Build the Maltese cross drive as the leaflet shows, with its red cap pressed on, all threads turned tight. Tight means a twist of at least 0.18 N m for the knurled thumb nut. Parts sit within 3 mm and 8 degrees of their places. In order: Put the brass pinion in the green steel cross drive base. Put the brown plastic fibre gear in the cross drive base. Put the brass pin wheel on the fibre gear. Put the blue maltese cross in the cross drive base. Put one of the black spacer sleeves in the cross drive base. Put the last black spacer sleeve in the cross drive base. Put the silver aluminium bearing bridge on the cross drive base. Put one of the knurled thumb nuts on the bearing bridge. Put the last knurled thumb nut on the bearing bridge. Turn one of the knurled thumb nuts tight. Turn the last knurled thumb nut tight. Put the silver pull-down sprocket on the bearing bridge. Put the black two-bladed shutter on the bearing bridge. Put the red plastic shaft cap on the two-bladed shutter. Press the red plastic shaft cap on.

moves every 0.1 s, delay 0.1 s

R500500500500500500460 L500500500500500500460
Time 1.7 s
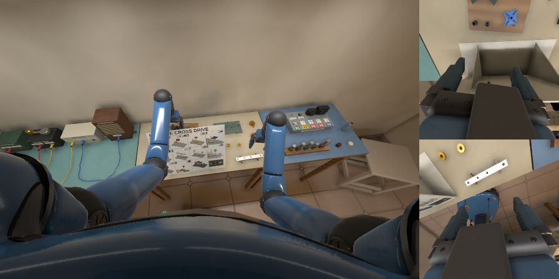C559 R567682347500600500600500491094e559649271 L449682378500600500600500491094e448640300

R503504496500502500460 L501502503501500500460
R508511490500506500460 L503505509502499500460
R513519484500510500500 L505507513503498500460
R516526479500513500460 L505506513503499500460
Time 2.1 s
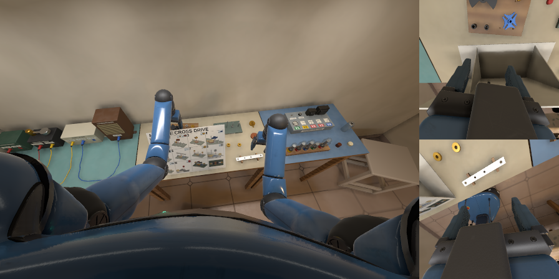C559 R570686344500600500599500484080e559650269 L450684380500600502600500492064e449640300

R516525479500512500468 L503505508502499500472
R513519483500509500500 L501502503
R507510490500506500500
R502504496
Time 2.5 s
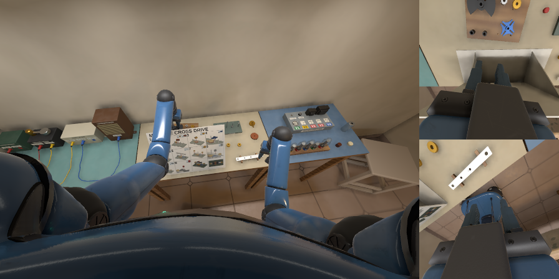C559 R576696336500600500595500469041e559652260 L451686383500600504600500493029e449639302

hold
hold
hold
hold
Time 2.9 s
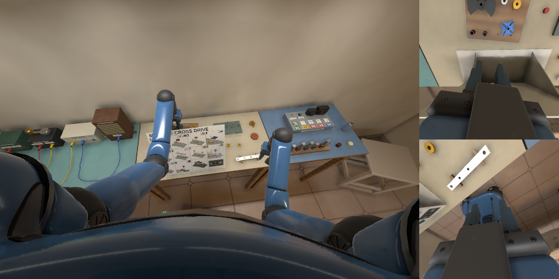C559 R576696335500600500595500468041e559652259 L451686383500600504600500493029e449639302

hold
R500499500 B502499503
B506497508
B511495513
B516494518
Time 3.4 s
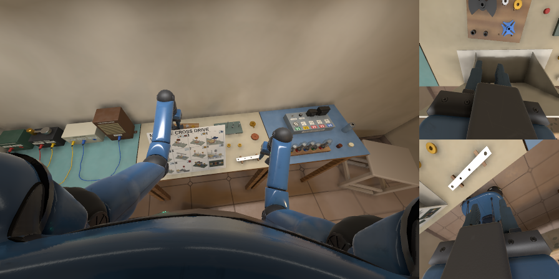C559 R576696336500600500595500468041e559652260 L451686384500600504600500493029e449639303

B520493523
B523491527
B525490531
B528490534
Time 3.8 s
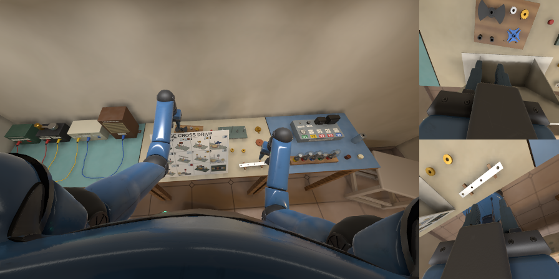C559 R576696336500600500595500468041e559652259 L451686383500600504600500493029e449639302

B530489537
B532488539
B534487541
B535487542
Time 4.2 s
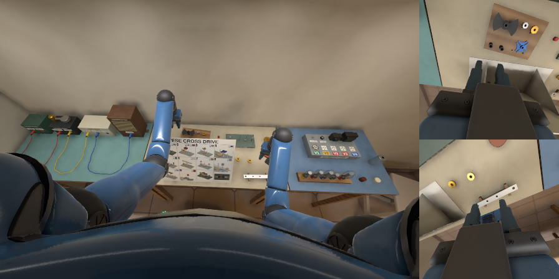C559 R576696336500600500595500468041e559652259 L451686384500600504600500493029e449639302

B535487542
B534488541
B533488540
B532488539
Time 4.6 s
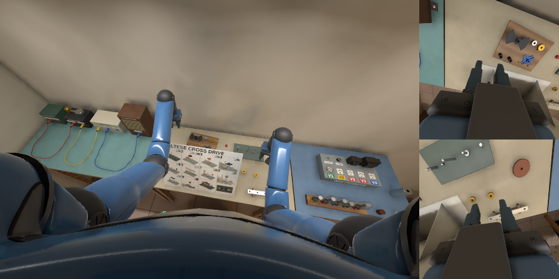C559 R576696335500600500595500468041e558652259 L451686383500600504600500493029e448639301

B530488537
B527490533
B525491530
L500499499 B522492526
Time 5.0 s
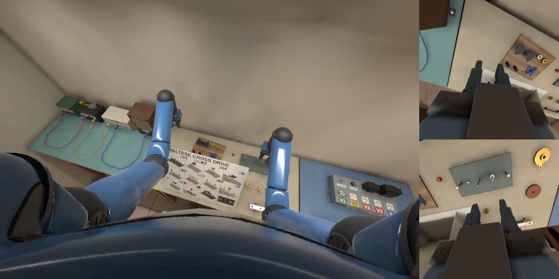C559 R576696335500600500595500468041e559652259 L451686383500600504600500493029e449639302

B518493522
B513494517
B509496512
B505498506
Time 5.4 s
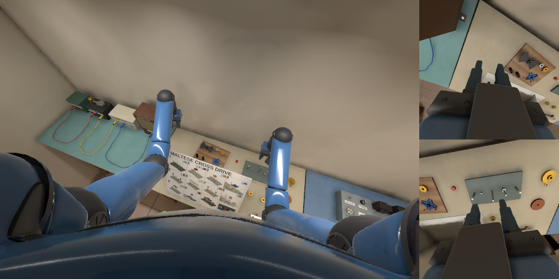C559 R576696335500600500595500468041e559652258 L451686383500600504600500493029e449639301

hold
hold
hold
hold
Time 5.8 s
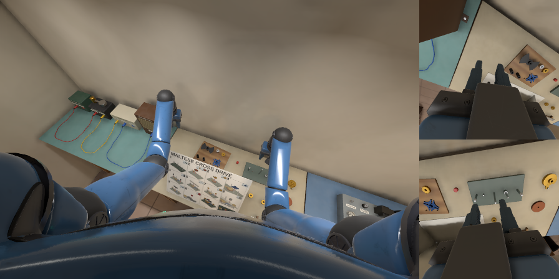C559 R576696335500600500595500468041e559652259 L451686383500600504600500493029e449639302

hold
R493503505500504500500
R485506510499509500500
R477509515499513500500
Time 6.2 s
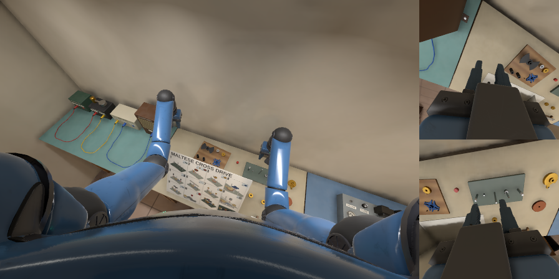C559 R575696336500600500594500465041e559652259 L451686383500600504600500493029e449639302

R472511518499517500500
R469511519499518499500
R469510521500518499500
R469511521500518500500
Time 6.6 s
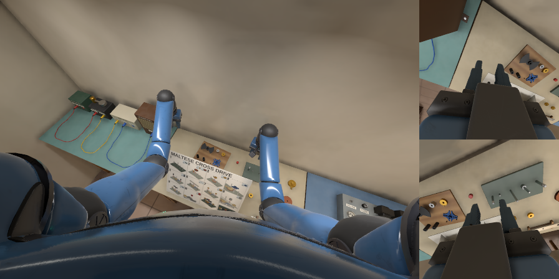C559 R563701344500600498583498444041e557651266 L451686383500600504600500493029e449639302

R468512520499519500500
R468512519499519500500
R469513517500518500500
R469515515501518500500
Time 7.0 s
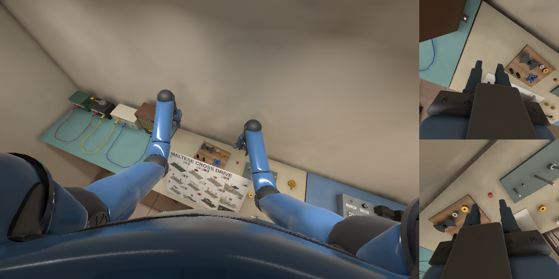C559 R549707353501600496564497423041e553648275 L451686383500600504600500493029e449639302

R468517512502518500500
R468520509502518500500
R469522507502518500500
R473523506502518500500
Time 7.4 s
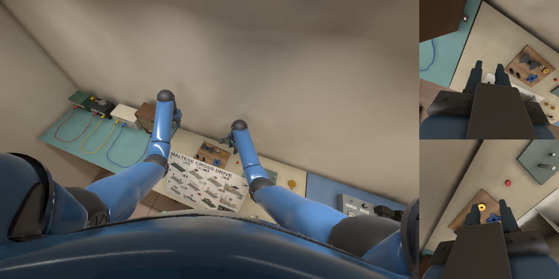C559 R535715358500600497540497409041e548644282 L451686383500600504600500493029e449639302

R479524504502517500500
R487520503501513501500
R495514501501508501500
R499507500
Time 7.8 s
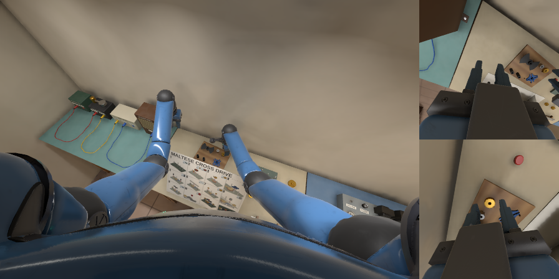C559 R526725361500600499517499401041e544641287 L451686383500600504600500493029e449639302

hold
R500499500500500500500
hold
hold
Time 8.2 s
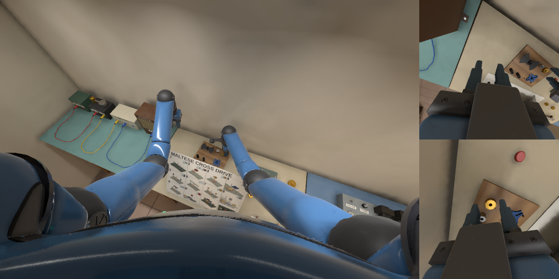C559 R525727361500600500514500401041e543640288 L451686383500600504600500493029e449639302

R500508499
R499517498
R499518499
R500515499
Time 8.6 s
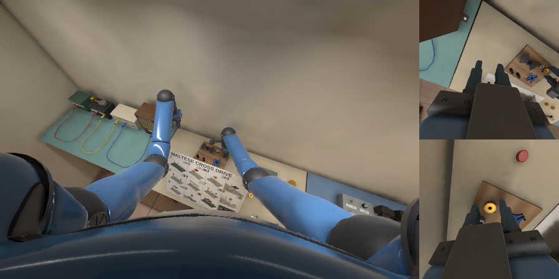C559 R525731360500600500514500401041e543639290 L451686383500600504600500493029e449639302

R500508500
hold
hold
R500499499500500500460
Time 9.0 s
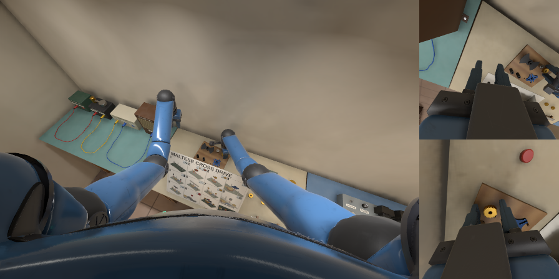C559 R525735360500600500514500401041e542637292 L451686383500600504600500493029e449639302

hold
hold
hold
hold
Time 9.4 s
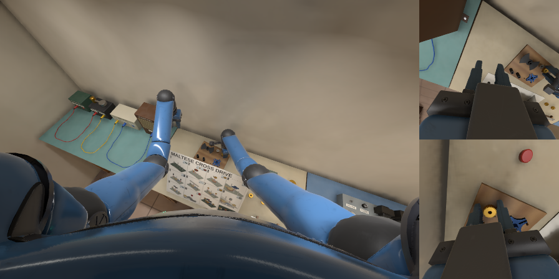C559 R525734360500600500514500401025e542638292 L451686383500600504600500493029e449639302

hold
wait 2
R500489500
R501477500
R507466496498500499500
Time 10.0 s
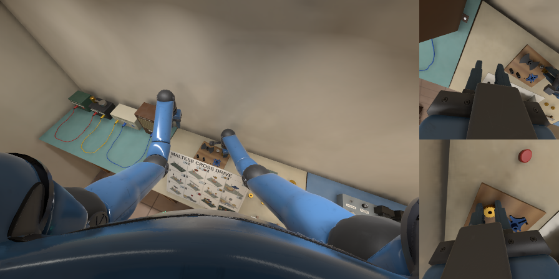C559 R525733360500600500514500401024e543639291 L451686383500600504600500493029e449639302

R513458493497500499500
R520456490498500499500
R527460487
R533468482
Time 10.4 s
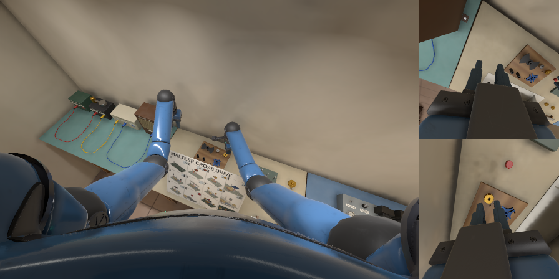C559 R531716358501600498514498401014e546644282 L451686383500600504600500493029e449639302

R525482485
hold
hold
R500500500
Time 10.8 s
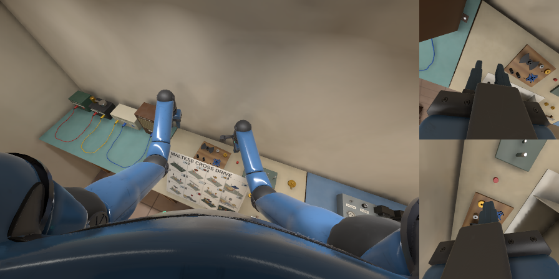C559 R540707353501600498514497401000e550648275 L451686384500600504600500493029e449639302

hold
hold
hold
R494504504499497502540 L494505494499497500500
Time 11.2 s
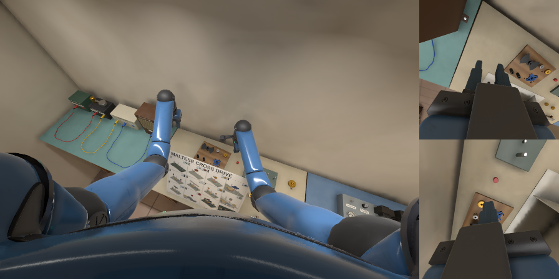C559 R540707352501600497514497401000e550648275 L451686383500600504600500493029e449639302

R487510509498494504540 L487513489497493500500
R480519511498492506540 L480519485496490500500
R476526511499490507540 L477522482495489500500
R476529508500489508539 L480519484496491500500
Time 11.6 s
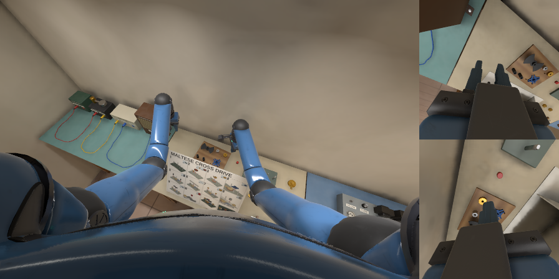C559 R535712356496600494522495403002e549645280 L446691379500600501600500502029e447640300

R480529505501489509500 L486513488497493500500
R488523503501492507500 L494506493
R496516501501495504500 L499501498
R499508500
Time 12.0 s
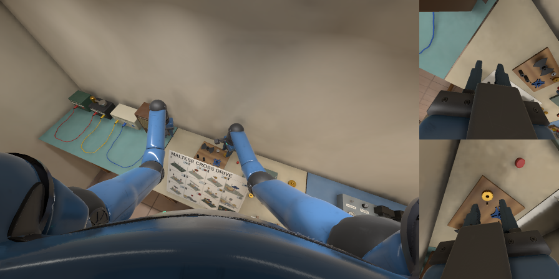C559 R527724358486599493537499407041e548641287 L440697374500600496599500513029e445642297

R500502499500499501500
hold
hold
R499508500
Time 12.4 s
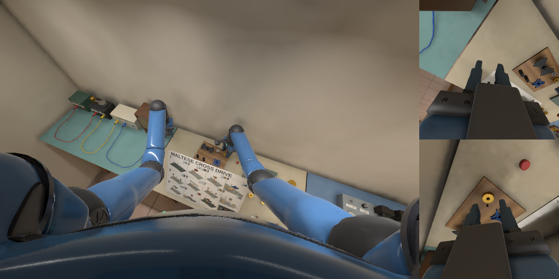C559 R526726358484598493539500408041e547641288 L440697374500600496599501513029e445642297

R499517500
R500518500
R500514500 L500500500
R500508501
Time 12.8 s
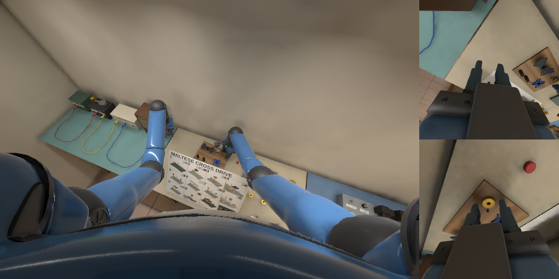C559 R526732358484598493539500408041e547639292 L440697374500600496599501513029e445642297

hold
hold
R500499499501500500460
hold
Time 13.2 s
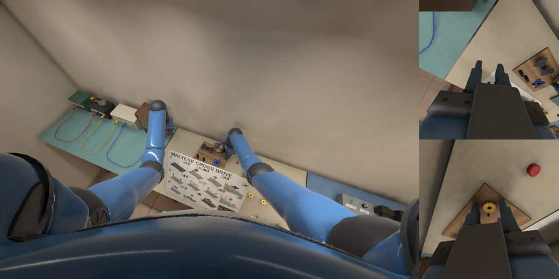C559 R526734358484598493539500408041e547637293 L440697374500600496599501513029e445642297

hold
hold
hold
hold
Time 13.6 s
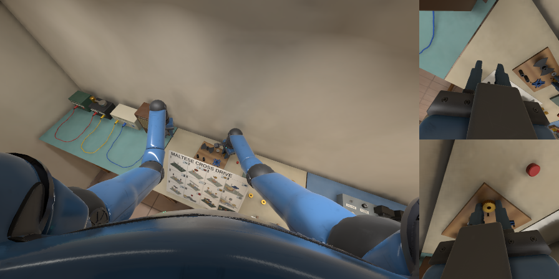C559 R526734358484599494539500408025e547638292 L440697374500600496599501513029e445642297

hold
hold
R500488500499501500500
R502476500499502500500
R511465497498505499500
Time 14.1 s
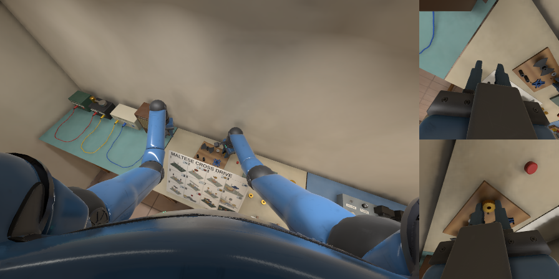C559 R526730358484598493538500408025e547639291 L440697374500600496599501513029e445642297

R520459493497508499500
R529460489497510499500
R537466486498510499500
R541477481500511499500
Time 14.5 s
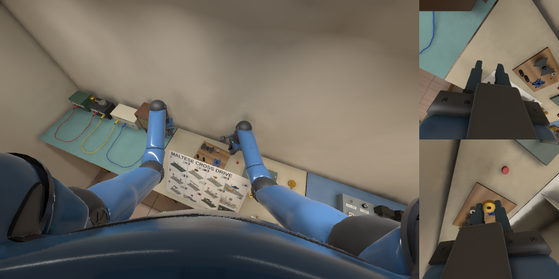C559 R536714355484598492526497404025e551645282 L440697374500600496599500513029e445642297

R544487477501512499500
R546495476501511499500
R546501476502511499500
R540510473502512499500
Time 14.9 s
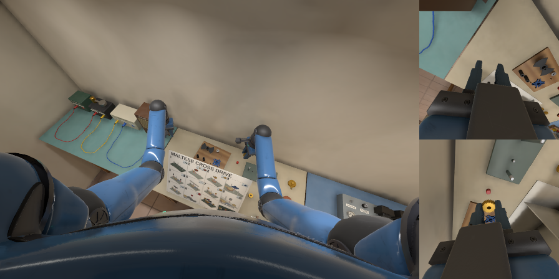C559 R555709345484599497510498400025e557650269 L440697374500600496599500513029e445642297

R531520470502512498500
R517531472501511499500
R506537477500509501500
R501532486500506502500
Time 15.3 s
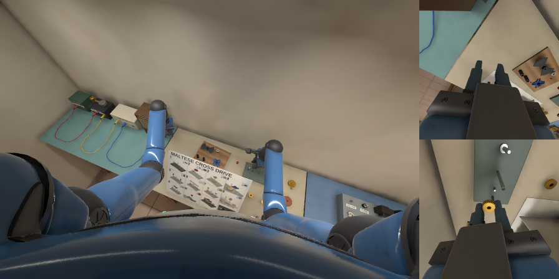C559 R566719333485599502492500400025e558653256 L440697374500600496599501513029e445642297

R499521494500504502500
R499510498
hold
hold
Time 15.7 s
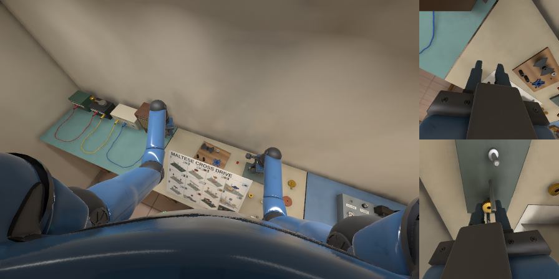C559 R566727330483598502487500401025e558653253 L440697374500600496599501513029e445642297

hold
hold
R500501500
R500503500
R500504500
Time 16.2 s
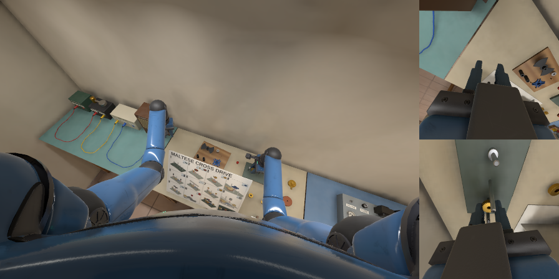C559 R566727330483598502487500401025e558653253 L440697374500600496599501513029e445642297

R500505500
R500506500
R500506500
hold
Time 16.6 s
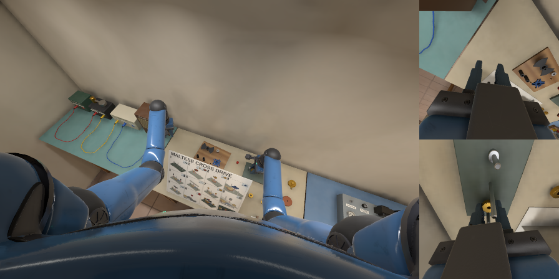C559 R566730330483599502487500401025e558653254 L440697374500600496599501513029e445642297

hold
hold
R500502500
R500505500500500500510
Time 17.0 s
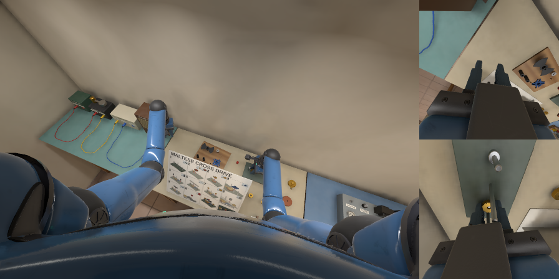C559 R566731330483599502487500401025e558653254 L440697374500600496599501513029e445642297

R500504500
R500502500
hold
hold
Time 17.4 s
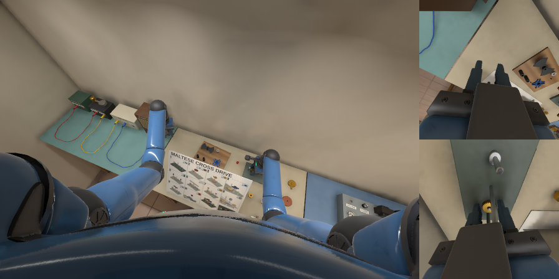C559 R566733330483599502487500401035e558653254 L440697374500600496599501513029e445642297

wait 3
R500488500500499500500
R501476499501497500535
R504467496502492499500
R508464491503486497500
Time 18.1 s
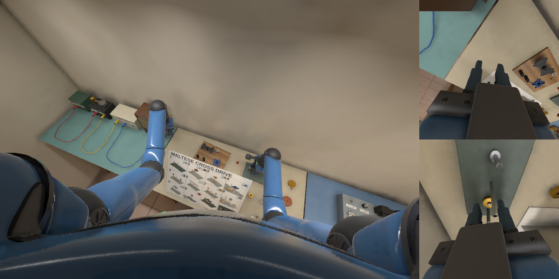C559 R566727330483598503489501401035e558653253 L440697374500600496599501513029e445642297

R514466487504483497500
R518472482503482497500
R522479479502482497500
R524486476502482497500
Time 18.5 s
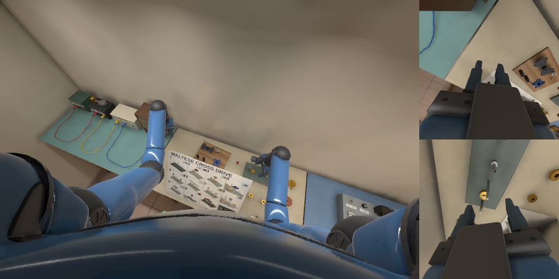C559 R572713325486599504513506401070e557654246 L440697374500600496599500513029e445642297

R526495475502482497500
R527502474501481497500
R527509473500481497500
R527514473500482496500
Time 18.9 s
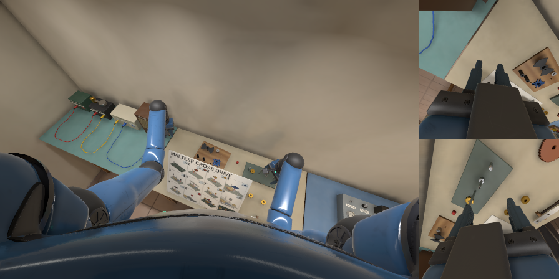C559 R583710314489599504541508409070e554654240 L440697374500600496599501513029e445642297

R527515473500482496500
R526514474500482497500
R526514474500482497500
R526514474500482497500
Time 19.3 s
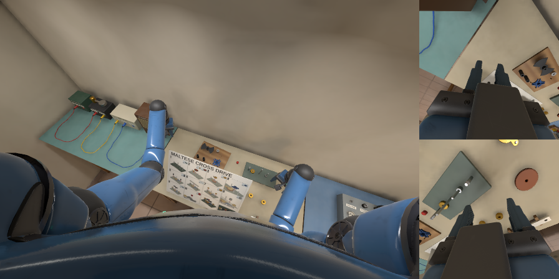C559 R595716302493600502564506424070e552654237 L440697374500600496599501513029e445642297

R526514475500482497500
R524516477500481497500
R520518481499482497500
R515519486499483497500
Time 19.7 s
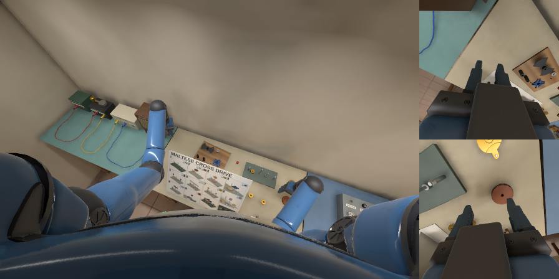C559 R606723291497600501583503445070e550654237 L440697374500600496599501513029e445642297

R509516492500487497500
R504512496500492498500
R501506499
hold
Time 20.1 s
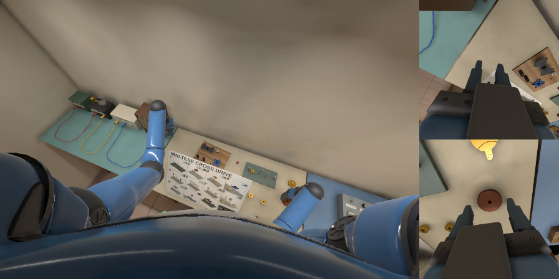C559 R611730287500600500592500462070e550654237 L440697374500600496599501513029e445642297

hold
hold
R500507500
R500514500
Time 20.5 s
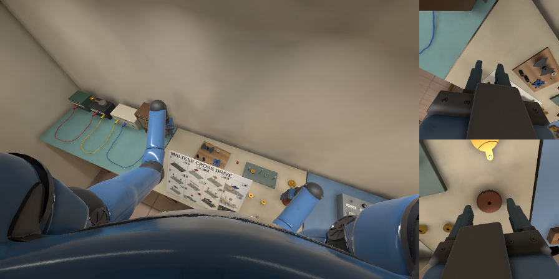C559 R611731287500600500593500462070e550654238 L440697374500600496599501513029e445642297

R500515500
R500511500
R500506500
hold
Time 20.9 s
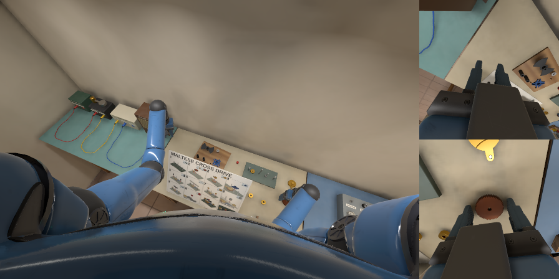C559 R611736287500600500593500462070e552654239 L440697374500600496599501513029e445642297

hold
R500499500500500500460
R500500500500500500460
R500500500500500500460
hold
R500499500500500500460
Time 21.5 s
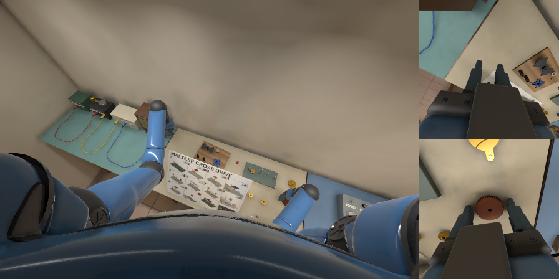C559 R611737287500600500593500462063e552654239 L440697374500600496599501513029e445642297

R500500500500500500490
R500500500500500500490
R500500500500500500490
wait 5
R500489501500497500500
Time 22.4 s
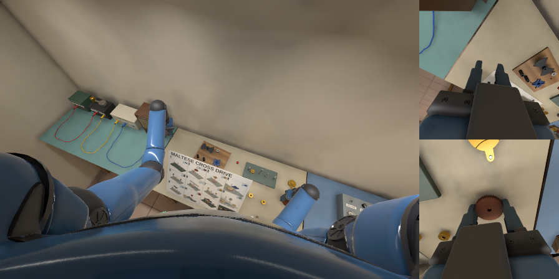C559 R611737287500600500593500462052e552654239 L440697374500600496599501513029e445642297

R498479502500494500500
R492475508500489500500
R485476515500484500500
R479478522500483500500
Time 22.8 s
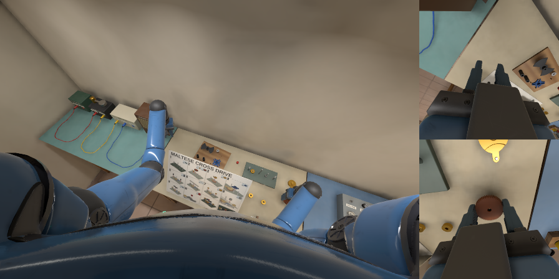C559 R609729289500600500596500471052e550654237 L440697374500600496599501513029e445642297

R476482527500483501500
R476483528500482501500
R476483528500482500500
R476484527500482500500
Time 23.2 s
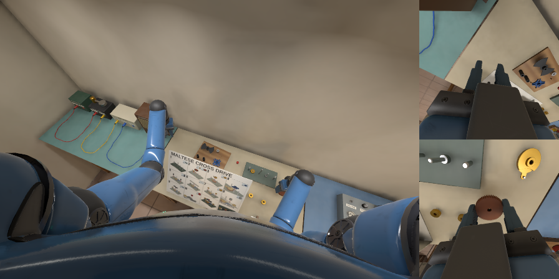C559 R600721300500600500600500498052e551654237 L440697374500600496599501513029e445642297

R476484527500482501500
R476484527500482501500
R476485527500482501500
R476486528500482501500
